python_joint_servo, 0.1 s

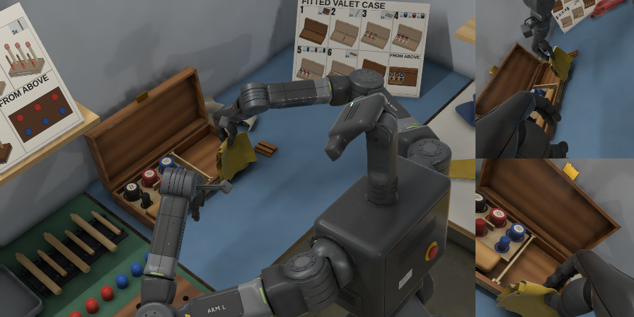R joints 91 31 -80 90 55 -79 60, 609 -115 131, -1 0 -100, 100 0 -1, 0, tips 15 34 125, 26 47 125, 8 49 126, -10 43 56, -22 42 51. L joints 71 52 -42 119 83 -85 10, 439 167 193, 0 0 -100, -64 77 0, 33, tips 15 -23 125, 24 -70 125, 6 -71 125, -10 -40 66, -22 -39 60. Torso joints 231. Base. Camera -484 926 1496, 51 -51 -69, -73 -68 -5
right.servo_j([1.596, 0.539, -1.397, 1.567, 0.958, -1.370, 1.039])
right.gripper.move(0.000)
right.move_thumb(0.015, 0.034, 0.125)
right.move_index(0.026, 0.047, 0.125)
right.move_middle(0.008, 0.049, 0.126)
right.move_ring(-0.010, 0.043, 0.056)
right.move_little(-0.022, 0.042, 0.051)
left.servo_j([1.245, 0.903, -0.741, 2.082, 1.446, -1.483, 0.166])
left.gripper.move(0.033)
left.move_thumb(0.015, -0.023, 0.125)
left.move_index(0.024, -0.070, 0.125)
left.move_middle(0.006, -0.071, 0.125)
left.move_ring(-0.010, -0.040, 0.066)
left.move_little(-0.022, -0.039, 0.060)
torso.move(0.231)
base.move(0.000, 0.000, 0.000)

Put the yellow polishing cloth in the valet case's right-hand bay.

right.servo_j([1.577, 0.507, -1.401, 1.480, 0.942, -1.323, 1.000])
right.move_thumb(0.018, 0.065, 0.111)
right.move_index(0.019, 0.035, 0.119)
right.move_middle(0.004, 0.034, 0.117)
right.move_ring(-0.010, 0.042, 0.056)
left.move_index(0.023, -0.071, 0.125)
